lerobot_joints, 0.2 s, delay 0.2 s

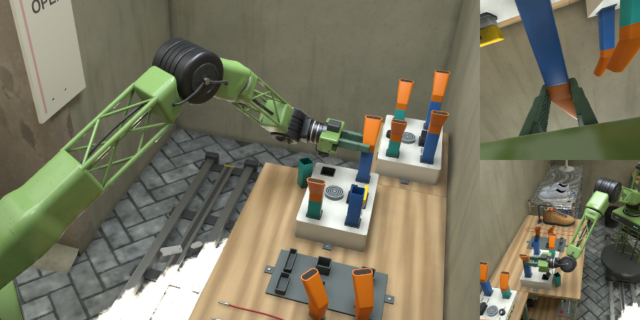R joints -15 60 76 -108 68 138, 1164 84 184, 69 -73 -5, 73 69 0, 33. Torso joints 563. Base. Camera 239 -874 1049, 38 72 -58, 89 -46 1
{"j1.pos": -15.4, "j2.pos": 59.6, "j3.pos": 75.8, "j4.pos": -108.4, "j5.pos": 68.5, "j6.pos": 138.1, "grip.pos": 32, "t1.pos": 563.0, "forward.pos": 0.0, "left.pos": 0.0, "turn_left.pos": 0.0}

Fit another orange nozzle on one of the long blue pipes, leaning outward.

{"j1.pos": -15.4, "j2.pos": 59.7, "j3.pos": 75.9, "j4.pos": -108.5, "j5.pos": 68.6, "j6.pos": 138.3, "grip.pos": 46, "t1.pos": 562.6, "forward.pos": 0.0, "left.pos": 0.0, "turn_left.pos": 0.0}
